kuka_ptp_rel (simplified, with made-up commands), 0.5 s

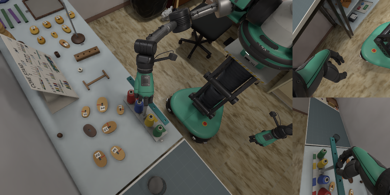R joints 65 29 -40 69 71 -79 -29, 616 -154 1058, -1 0 -100, 60 80 -1, 21, tips 14 28 124, 24 64 126, 6 64 125, -10 40 66, -21 39 59. L joints -36 93 -41 119 164 23 -87, 118 364 716, -33 7 -94, -91 24 33, 30, tips 15 -24 124, 24 -69 125, 7 -69 126, -10 -40 66, -22 -39 59. Torso joints 330. Base. Camera 835 40 1698, -31 -28 -91, -78 62 7

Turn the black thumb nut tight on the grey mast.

R: PTP_REL {A1 -1.20, A2 -2.35, A3 -6.45, A4 13.42, A5 -36.61, A6 -11.78, A7 68.26}
R: GRIP(1.5)
R: SET_thumb({thumb_x 4.0, thumb_y 29.8, thumb_z -12.7})
R: SET_index({index_x -3.0, index_y -17.0, index_z -7.2})
R: SET_middle({middle_x -1.0, middle_y -13.3, middle_z -7.0})
R: SET_ring({ring_x 0.1, ring_y -0.2, ring_z -4.8})
R: SET_little({little_x 0.6, little_y 0.0, little_z -3.2})
L: PTP_REL {A1 0.02, A2 0.07, A3 0.02, A4 0.01, A5 0.08, A6 -0.05, A7 -0.01}
L: GRIP(30.8)
